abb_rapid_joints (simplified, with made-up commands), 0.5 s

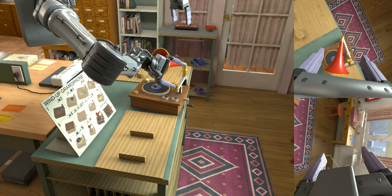R joints 55 70 -95 132 26 -61 -25, 506 -258 345, 88 -2 -47, 47 7 88, 94. L joints 115 0 -125 49 -75 27 -21, 680 114 490, 23 10 -97, 36 -93 -1, 94. Torso joints 653. Base. Camera 80 -1196 798, 26 84 -49, 96 -29 -1
T_ROB_R: MoveAbsJ [54.8,69.7,-95.3,131.8,25.9,-60.8,-24.8], v10, fine, tool0;
T_ROB_R: g_MoveTo 94.0;
T_ROB_L: MoveAbsJ [115.0,0.1,-124.9,49.4,-75.1,27.5,-20.7], v10, fine, tool0;
T_ROB_L: g_MoveTo 94.0;
Set_torso [653.2];
Set_base [0.0,0.0,0.0];

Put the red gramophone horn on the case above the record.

Stop;
